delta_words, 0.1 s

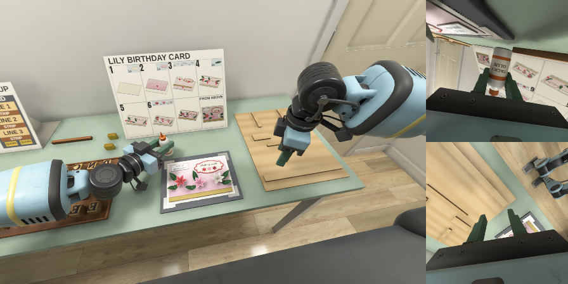R 196 365 270, 0 100 0, -35 0 -94, 46. L -162 416 358, 48 26 84, -87 2 49, 33. Base. Head -10 49. Camera 479, 0 76 65, 100 0 0

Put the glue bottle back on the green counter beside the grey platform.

R right 0 L right 2 down 4 away 3 tipaway 0 close 9 B500500500 E501500
